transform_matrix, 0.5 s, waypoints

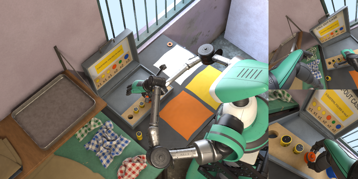R 583 -45 62, 0 -1 -100, 96 -28 0, 33, tips 15 22 125, 24 70 125, 6 70 125, -10 42 56, -22 42 51. L 512 124 395, 0 0 -100, -100 0 0, 96, tips 15 12 123, 21 -106 124, 4 -106 125, -13 -107 122, -28 -104 102. Base. Camera 13 838 1751, 33 -44 -83, -87 -48 -10
right matrix: 0.278 0.961 0.000 0.583 0.961 -0.278 -0.005 -0.045 -0.005 0.002 -1.000 0.062; gripper: 0.033; thumb: 0.015 0.022 0.125; index: 0.024 0.070 0.125; middle: 0.006 0.070 0.125; ring: -0.010 0.042 0.056; little: -0.022 0.042 0.051
left matrix: 0.000 -1.000 -0.002 0.512 -1.000 0.000 -0.001 0.124 0.001 0.002 -1.000 0.395; gripper: 0.096; thumb: 0.015 0.012 0.123; index: 0.021 -0.106 0.124; middle: 0.004 -0.106 0.125; ring: -0.013 -0.107 0.122; little: -0.028 -0.104 0.102
base: 0.000 0.000 0.000

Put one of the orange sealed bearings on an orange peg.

right matrix: 0.280 0.960 -0.004 0.583 0.960 -0.280 -0.002 -0.045 -0.003 -0.003 -1.000 0.050; gripper: 0.018; thumb: 0.016 0.036 0.122; index: 0.023 0.063 0.124; middle: 0.006 0.065 0.123; ring: -0.011 0.042 0.056
left matrix: 0.000 -1.000 -0.001 0.513 -1.000 0.000 0.000 0.124 0.000 0.001 -1.000 0.395
